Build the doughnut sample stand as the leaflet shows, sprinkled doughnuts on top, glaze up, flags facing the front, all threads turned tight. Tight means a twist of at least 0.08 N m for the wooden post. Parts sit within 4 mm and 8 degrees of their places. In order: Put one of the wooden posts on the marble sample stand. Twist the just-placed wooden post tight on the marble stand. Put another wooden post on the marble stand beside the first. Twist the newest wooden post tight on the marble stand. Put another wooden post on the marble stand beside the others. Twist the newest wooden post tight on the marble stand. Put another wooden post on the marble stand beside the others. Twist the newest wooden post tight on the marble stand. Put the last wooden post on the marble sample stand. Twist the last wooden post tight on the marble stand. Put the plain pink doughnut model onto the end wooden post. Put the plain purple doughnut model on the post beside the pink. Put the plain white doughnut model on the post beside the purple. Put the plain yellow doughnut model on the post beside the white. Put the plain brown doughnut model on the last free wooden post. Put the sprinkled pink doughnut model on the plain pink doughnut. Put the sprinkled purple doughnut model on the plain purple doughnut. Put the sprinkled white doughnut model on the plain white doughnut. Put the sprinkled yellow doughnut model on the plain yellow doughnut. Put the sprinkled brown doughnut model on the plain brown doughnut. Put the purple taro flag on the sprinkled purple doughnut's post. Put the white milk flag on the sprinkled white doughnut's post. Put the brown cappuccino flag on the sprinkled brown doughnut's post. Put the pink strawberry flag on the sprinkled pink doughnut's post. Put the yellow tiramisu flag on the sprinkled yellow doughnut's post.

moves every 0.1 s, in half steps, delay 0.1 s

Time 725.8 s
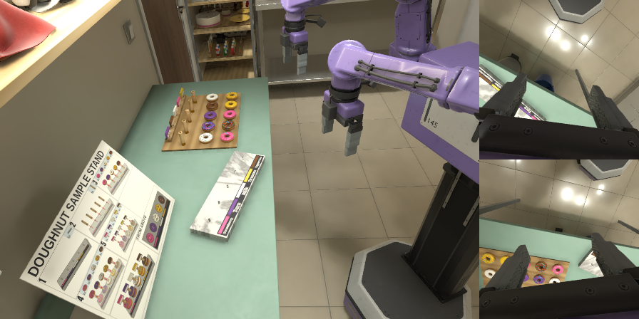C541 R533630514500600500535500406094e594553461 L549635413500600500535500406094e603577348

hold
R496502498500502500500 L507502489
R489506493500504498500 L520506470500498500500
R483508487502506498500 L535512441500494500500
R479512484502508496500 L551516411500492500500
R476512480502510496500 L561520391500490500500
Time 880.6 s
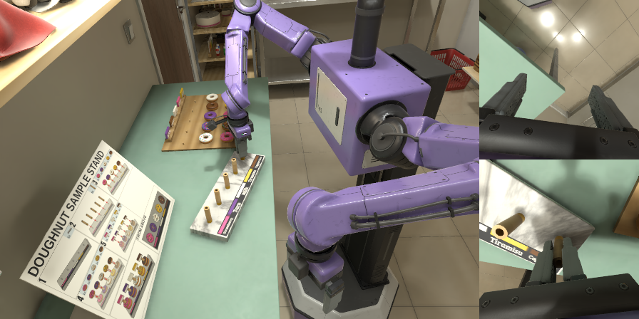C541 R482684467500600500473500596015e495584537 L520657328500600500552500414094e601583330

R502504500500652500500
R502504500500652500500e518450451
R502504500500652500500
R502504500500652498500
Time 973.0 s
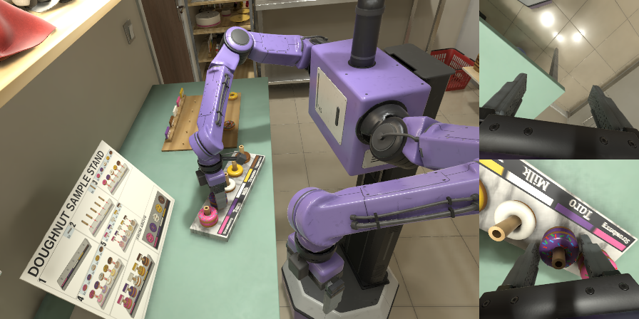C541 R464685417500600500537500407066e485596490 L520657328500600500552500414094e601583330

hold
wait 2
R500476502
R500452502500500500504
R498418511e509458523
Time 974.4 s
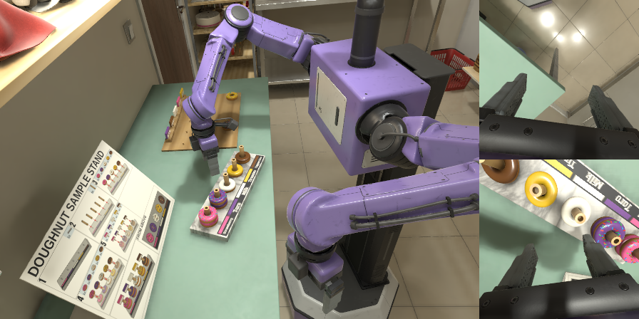C541 R458672442500600499537499407070e487587513 L520657328500600500552500414094e601583330

R470524640e519516613
R470526640e525520609
R470526640e531522608
R470524638e533526601
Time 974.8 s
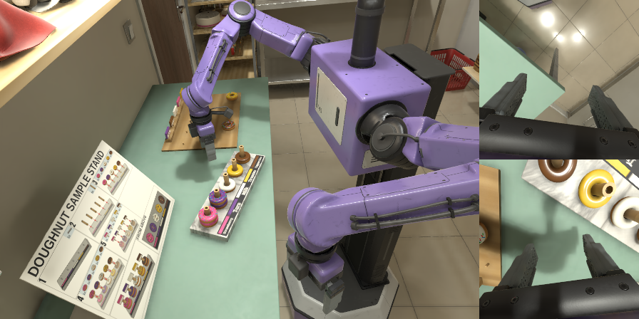C541 R454676464500600499537499407070e489589531 L520657328500600500552500414094e602583330

R470524638e536530596
R470526638e542534593
R472526638e541536583
R472528629e541536575
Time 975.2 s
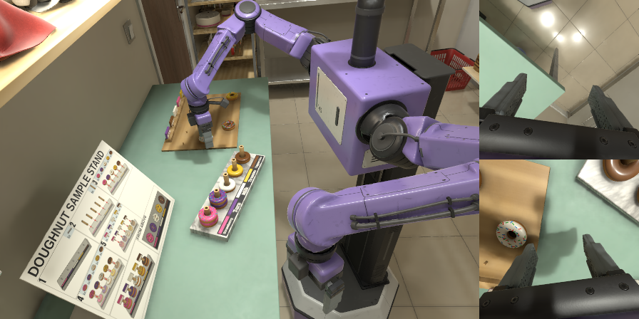C541 R449679486500600499537499407070e495593547 L520657328500600500552500414094e602583330

R475530614
R482536584
R489540552
R495532524
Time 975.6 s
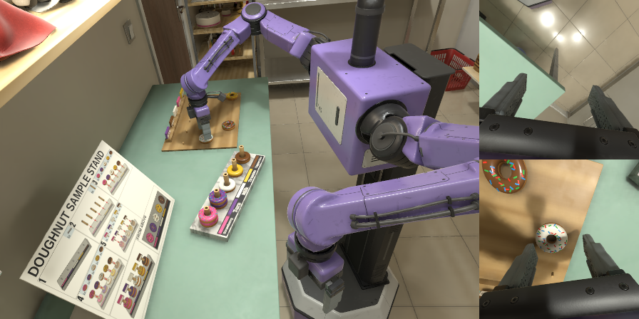C541 R446684503500600499537499407070e502599558 L520657328500600500552500414094e601583330

hold
hold
hold
hold
R498514500500498500500
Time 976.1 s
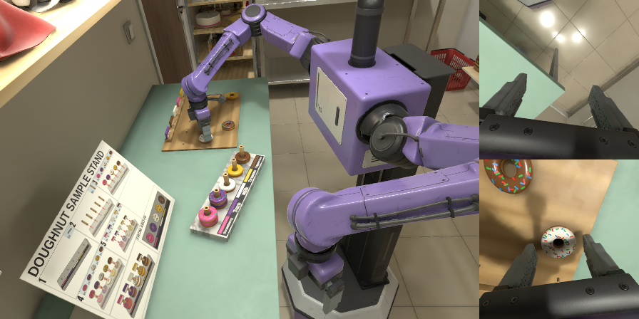C541 R446688505500600500537500407070e502600559 L520657328500600500552500414094e601583330

R498528500
R498538502
R498536502
R498526502500500502500
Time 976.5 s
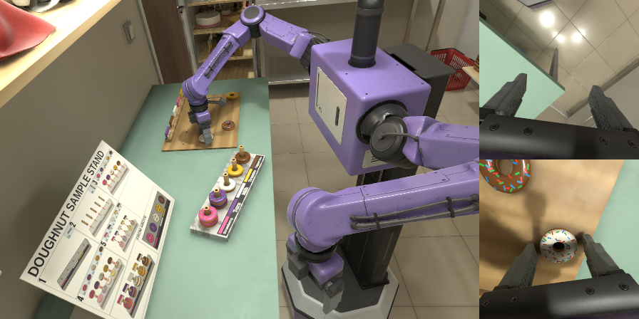C541 R445692505500600500538500407070e501601558 L520657328500600500552500414094e601583330

hold
hold
R500500500500500500480
hold
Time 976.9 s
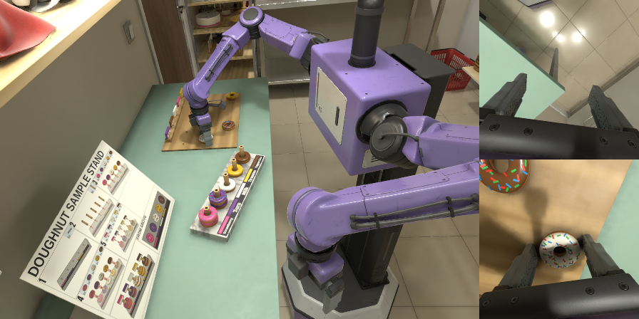C541 R445694505500600500538500407069e500602557 L520657328500600500552500414094e601583330

R500500500
hold
R502500500500500500492
hold
hold
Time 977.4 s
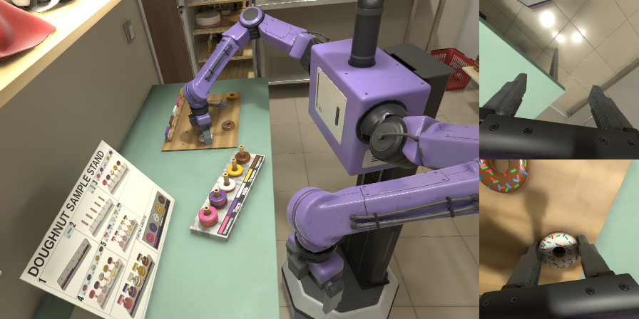C541 R445694505500600500538500407056e500602557 L520657328500600500552500414094e601583330

R500500500
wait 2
R500476500e508496506
R501452496e512490510
R509422475
R519410449
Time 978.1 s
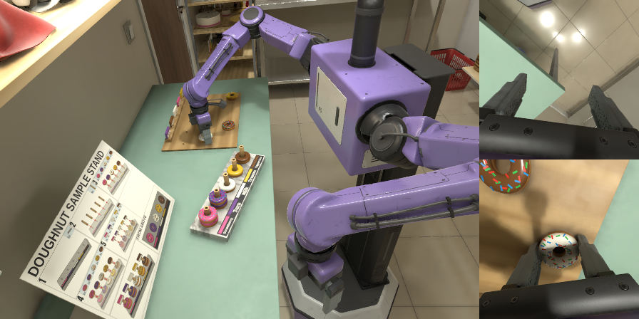C541 R445692505500600500538500407056e501602558 L520657328500600500552500414094e601583330

R532422415
R540442388e474456448
R547460371e464458432
R547468364e462462422
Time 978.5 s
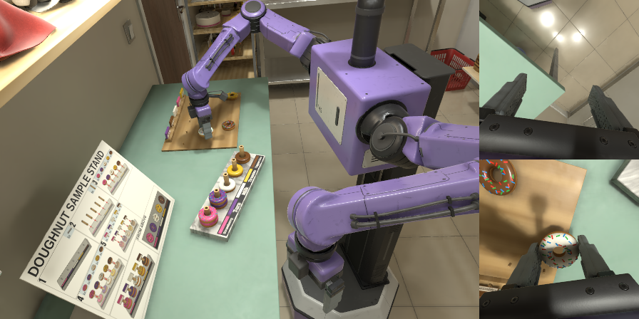C541 R449679495500600500538501407056e500595555 L520657328500600500552500414094e601583330

R549472364e464462414
R551474363e467464409
R551476363e470466402
R551478361e473470397
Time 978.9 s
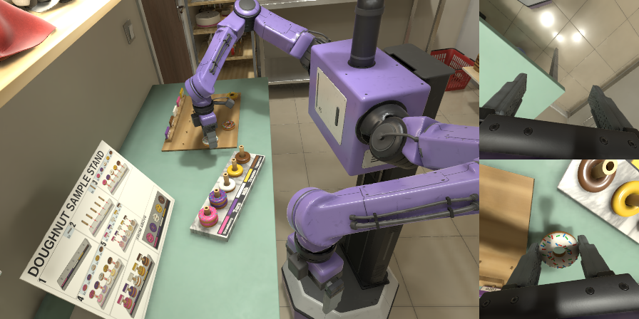C541 R456674473500600501538501407056e494589541 L520657328500600500552500414094e601583330

R551482361e478474392
R551482363e483480389
R548486368e488484392
R544490379e492492399
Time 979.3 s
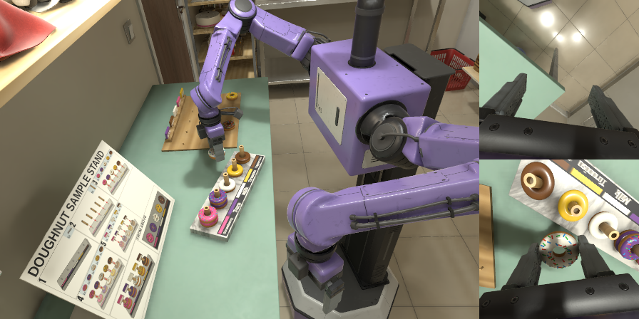C541 R464671451500600501538501407056e490584524 L520657328500600500552500414094e601583330

R533506409
R522522442
R510524473
hold
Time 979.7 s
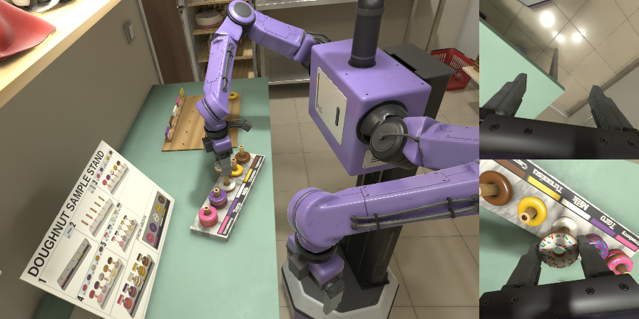C541 R470671435500600501538501407056e488584510 L520657328500600500552500414094e601583330

R500506498
hold
hold
hold
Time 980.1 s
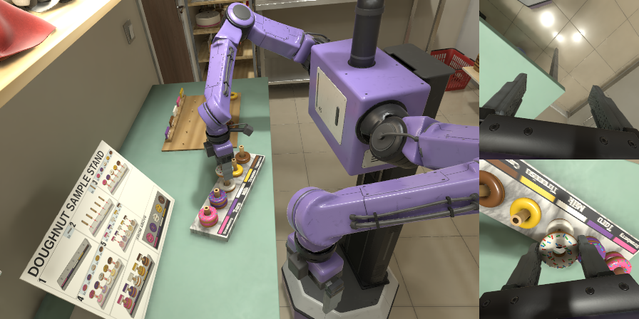C541 R470673434500600500538500407056e488585508 L520657328500600500552500414094e601583330

R500510500
R500522500
R502532500
R500536500
